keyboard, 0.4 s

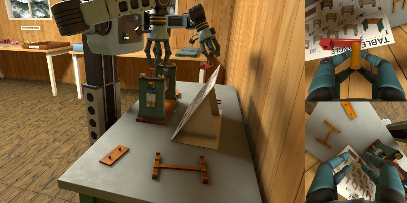R 19 150 823, 0 100 0, -50 0 86, 28, tips 19 -22 131, 19 23 131, -19 22 131, -19 -22 131. L 296 159 1035, 39 87 -30, 61 -1 79, 16, tips 18 15 130, 19 -17 131, -19 -5 127, -19 6 127. Base. Camera 481, 0 36 93, 100 -1 0

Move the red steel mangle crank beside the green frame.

R> x1 L> a40 f16 s76 e2 x15 thumb 0 1 0 index 0 -1 1 middle 0 -1 1 ring 0 1 1
